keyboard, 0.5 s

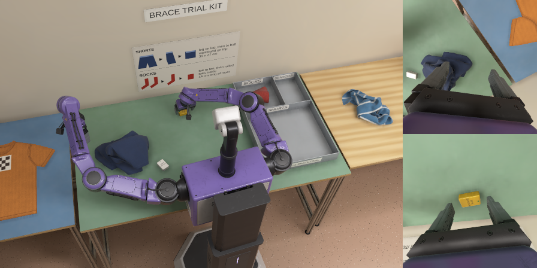R -74 1721 1456, -12 93 35, -94 0 -34, 76. L -541 1548 1151, 0 100 0, -80 0 61, 92. Base. Camera 1770, 1 80 60, 100 -1 0

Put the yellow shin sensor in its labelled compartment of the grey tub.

R> a1 f22 w8
